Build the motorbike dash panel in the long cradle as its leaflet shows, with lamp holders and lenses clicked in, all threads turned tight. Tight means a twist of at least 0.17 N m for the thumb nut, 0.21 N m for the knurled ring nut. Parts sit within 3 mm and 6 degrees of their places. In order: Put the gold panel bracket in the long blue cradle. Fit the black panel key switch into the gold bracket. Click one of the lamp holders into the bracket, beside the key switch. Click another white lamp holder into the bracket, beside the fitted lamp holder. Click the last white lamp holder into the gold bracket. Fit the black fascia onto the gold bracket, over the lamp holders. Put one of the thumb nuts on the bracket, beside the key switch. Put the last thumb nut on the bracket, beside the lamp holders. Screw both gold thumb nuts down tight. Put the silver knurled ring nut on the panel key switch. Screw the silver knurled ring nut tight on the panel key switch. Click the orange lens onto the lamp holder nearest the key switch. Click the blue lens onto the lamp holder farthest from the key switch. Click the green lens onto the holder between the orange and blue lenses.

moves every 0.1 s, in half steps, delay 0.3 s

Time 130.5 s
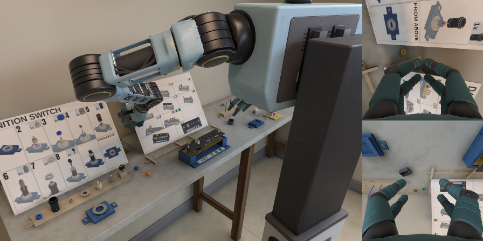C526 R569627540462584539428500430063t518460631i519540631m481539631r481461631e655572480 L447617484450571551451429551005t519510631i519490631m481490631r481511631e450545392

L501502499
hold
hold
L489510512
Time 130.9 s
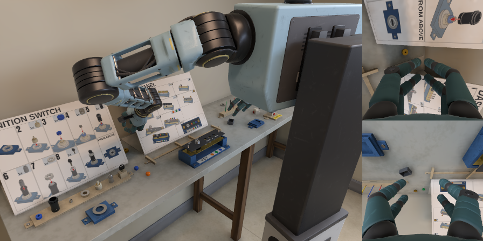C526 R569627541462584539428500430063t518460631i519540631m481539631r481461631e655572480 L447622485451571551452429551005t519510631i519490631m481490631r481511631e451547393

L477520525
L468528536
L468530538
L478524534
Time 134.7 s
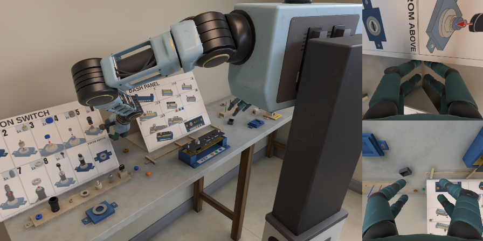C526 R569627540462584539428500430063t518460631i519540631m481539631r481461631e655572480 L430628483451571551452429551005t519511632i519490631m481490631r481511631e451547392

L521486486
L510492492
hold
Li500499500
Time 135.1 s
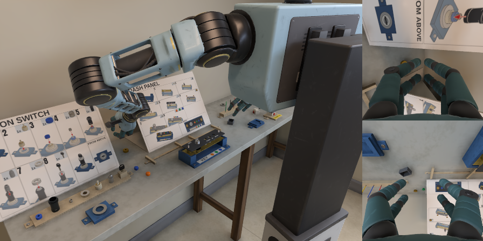C526 R569627540462584539428500430063t518460631i519540631m481539631r481461631e655572480 L437625481451570552452429551005t519510631i519490631m481490631r481511631e450546389

hold
L504496501500500497500t500506500i500493500m500494500r500506500
L519480515502496491500t500515500i500485500m500485500r500514500
L533464532506490484500
L544466550513478471500i500491500
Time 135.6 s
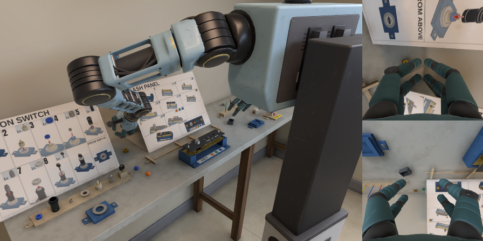C526 R569627541462584539428500430063t518460631i519540631m481539631r481461631e655572480 L438624480451571551452429551005t519510631i519489631m481490631r481511631e450545388

L545482554518468457500t500503500m500496500e502508542
L544508537523460448500r500502500
L540528512524456444500
L521538500524456444500
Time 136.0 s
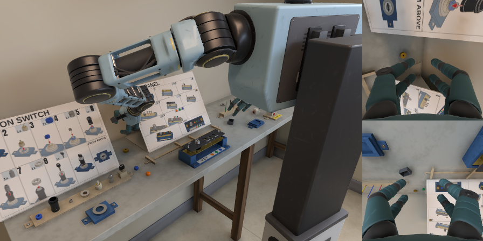C526 R569627540462584539428500430063t518460631i519540631m481539631r481461631e655572480 L442620484455573551443432546032t519525631i519476631m481476631r481523631e450545390

L496532502524456441500
L472528513525456442500
L460524518524456444500
L461518519522464452500
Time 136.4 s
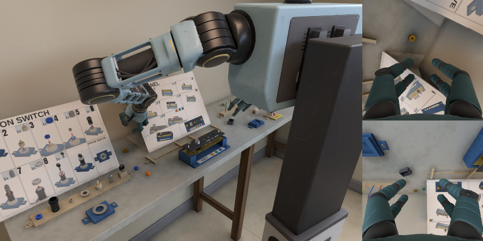C526 R569627541462584539428500430063t518460631i519540631m481539631r481461631e655572480 L449623489466579551416450521034t519525631i519475631m481475631r481525631e451548393

L470512516516470461500
L478510510514476467500
L481510509511478473500
L481520507509486481500
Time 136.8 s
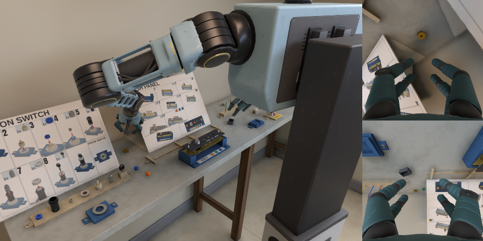C526 R569627540462584539428500430063t518460631i519540631m481539631r481461631e655572480 L445627492478580555403477495034t519525631i519475631m481475631r481525631e452549393

L482528508507492490500
L488526505
L494516503
hold
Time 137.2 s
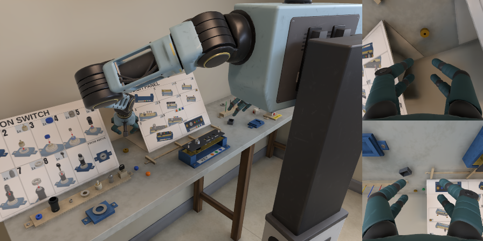C526 R569627540462584539428500430063t518460631i519540631m481539631r481461631e655572480 L440630494486579559402498478034t519525631i519475631m481475631r481525631e452550394

hold
L501498499
hold
hold
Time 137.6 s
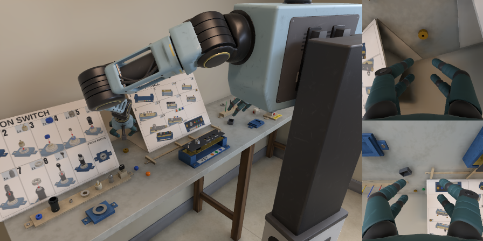C526 R569627541462584539428500430063t518460631i519540631m481539631r481461631e655572480 L438634495486579560403501477034t519525631i519475631m481475631r481525631e453552396

L501522499
L501546499
L503564497
L501566499
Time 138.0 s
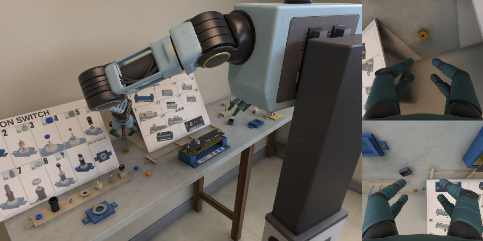C526 R569627540462584539428500430063t518460631i519540631m481539631r481461631e655572480 L438634495486579560403500477034t519525631i519475631m481475631r481525631e453552396

L501560499499500501500
L503554497
L501542499
L501532499
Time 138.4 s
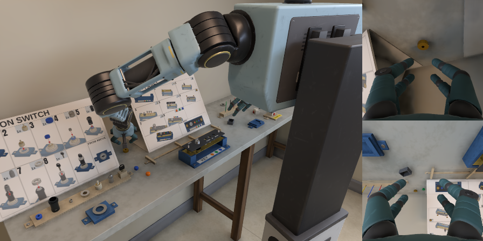C526 R569627540462584539428500430063t518460631i519540631m481539631r481461631e655572480 L438644495486579560403501477034t519525631i519475631m481475631r481525631e455556400

L501518499
L501508499
L501502499
L503500497
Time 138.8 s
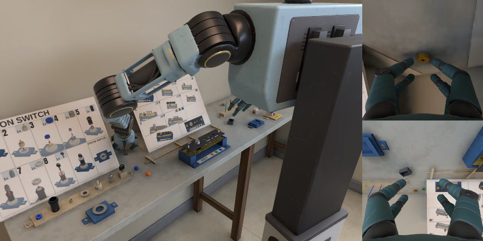C526 R569627540462584539428500430063t518460631i519540631m481539631r481461631e655572480 L438652495486579560403500477034t519525631i519475631m481475631r481525631e458560404

hold
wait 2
Lt500495500i500507500m500506500r500494500
Lt500489500i500513500m500512500r500488500
Lt500489500m500512500r500488500
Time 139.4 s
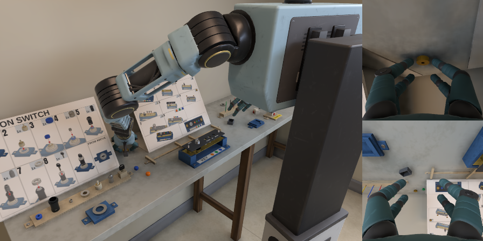C526 R569627540462584539428500430063t518460631i519540631m481539631r481461631e655572480 L438653495486579560403500477034t519525631i519475631m481475631r481525631e459561404

Lt500498500i500505499m500504499r500496499
Lt500497498i500508496m500506497r500494497
Lt500494497i500512494m500507496r500492496
Lt500495498i500509497m500505498r500495498
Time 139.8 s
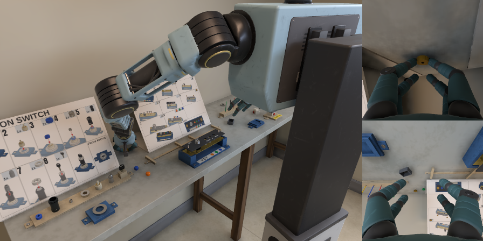C526 R569627540462584539428500430063t518460631i519540631m481539631r481461631e655572480 L438652495486579560403500477019t519518632i519482632m481485631r481515631e459561404

L501498499t500495499i500505499m500501500r500499500
hold
Li500506498
Lt500496499
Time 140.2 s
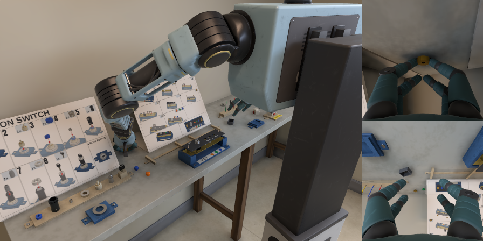C526 R569627541462584539428500430063t518460631i519540631m481539631r481461631e655572480 L438653495486579560403500477018t519518631i519484631m481491628r481509628e459561404

hold
L503498497
L510488495
L517480491
L522472488
L526468483
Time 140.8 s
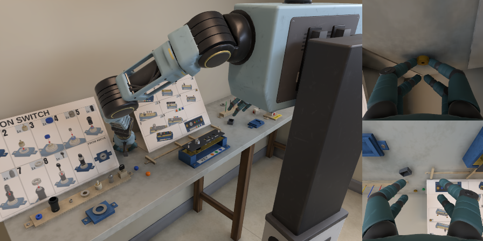C526 R569627540462584539428500430063t518460631i519540631m481539631r481461631e655572480 L438653495486579560403500477019t519518631i519483631m481490629r481510629e459561404

L539472478500498500500
L551478470500496500500
L561482466500494500500t500495499i500508498m500501500r500499500
L565484464t500494498i500509497m500502499r500498499
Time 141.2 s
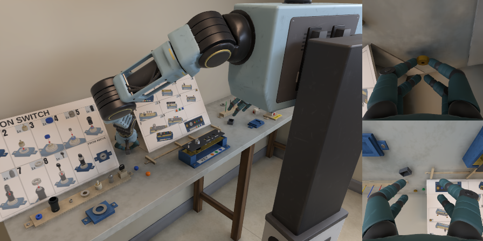C526 R569627540462584539428500430063t518460631i519540631m481539631r481461631e656572480 L441649494486579560403500477019t519518631i519483631m481490629r481510629e458560399

L566484463501496499500t500493498i500511497m500503499r500497499
L566486463501496499500t500492497i500512495m500504498r500496498
L567486461501496499500t500492497i500513495m500504498r500496498
L572486459500496500500t500491497i500514495m500504498r500496498
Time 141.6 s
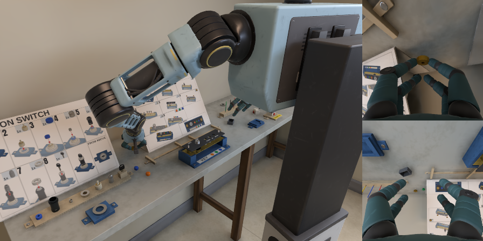C526 R569627540462584539428500430063t518460631i519540631m481539631r481461631e655572480 L450645489484579559403500475018t519518631i519483631m481490629r481509629e458561391

L588482450500494500500m500503499
L612480439500492500500
L628474432500492500500
L635470436500492500500e523520472
